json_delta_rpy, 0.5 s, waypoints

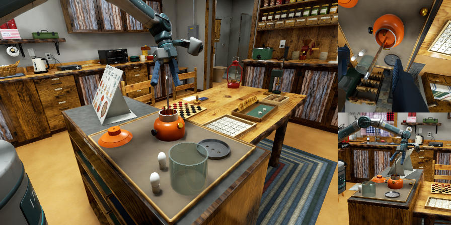R 709 83 227, -4 -42 -91, 100 -10 0, 90. Camera 251 -470 388, 56 74 -37, 79 -61 -5

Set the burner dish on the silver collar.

{"arm": {"position": {"x": 18.9, "y": -100.8, "z": 3.0}, "rotation": {"roll": -2.4, "pitch": -2.0, "yaw": -1.3}, "grip": 0.81}}
